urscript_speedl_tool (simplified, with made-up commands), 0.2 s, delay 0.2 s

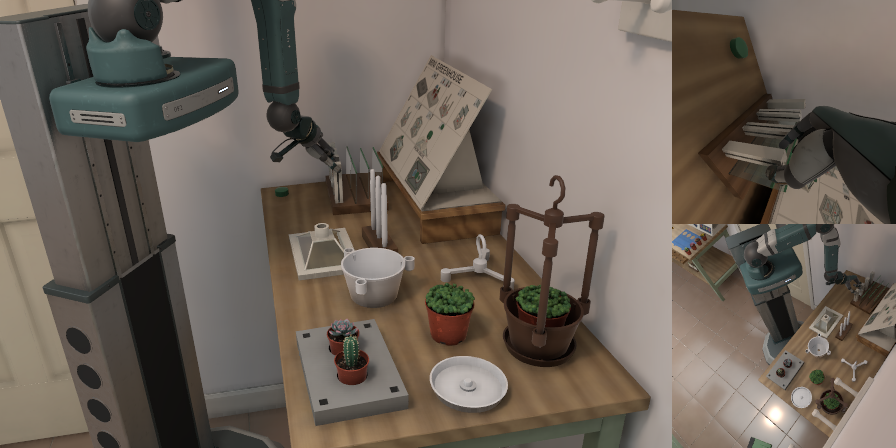R -28 526 1436, 63 78 5, -8 0 100, 18, tips 15 24 124, 15 70 125, 6 44 74. Base. Camera 652, -2 43 90, 100 5 0

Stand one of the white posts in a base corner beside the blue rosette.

speedl(in_tool([0.000, 0.000, 0.000, 0.00, 0.00, 0.00]), a=5)
rq_move(228)
set_thumb([0.000, 0.005, 0.000])
set_index([0.000, 0.000, 0.000])
set_middle([0.000, 0.000, 0.000])
set_base([0.000, 0.000, 0.00])
